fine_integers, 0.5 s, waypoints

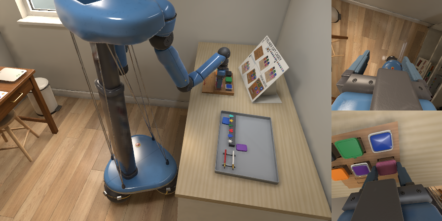R 540 -247 901, 0 0 -100, -77 -64 0, 54. L 245 497 962, 14 25 -96, 70 -71 -8, 94. Base. Camera -569 -1019 1840, 48 57 -67, 76 -65 -1
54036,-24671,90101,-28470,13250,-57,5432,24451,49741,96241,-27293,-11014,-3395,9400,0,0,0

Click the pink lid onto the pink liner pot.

54099,-24652,89688,-28469,13251,-46,4432,24479,49711,96215,-27296,-11013,-3383,9400,-12,-12,-3
